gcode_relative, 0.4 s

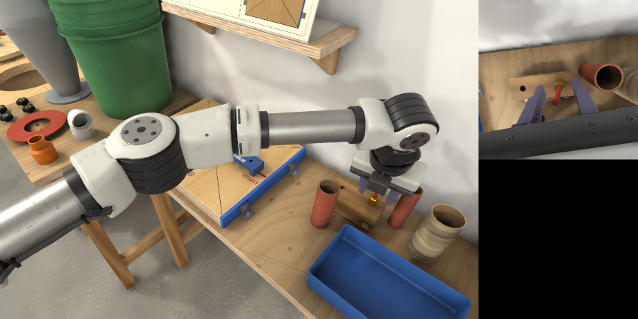R 909 -325 77, 29 0 -96, 0 -100 0, 43. Base. Camera 440 -344 534, 57 46 -68, 61 -79 -3

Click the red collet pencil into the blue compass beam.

G91 G1 X0.5 Y0.1 Z0.1 A0.0 B0.0 C0.0 S0.0
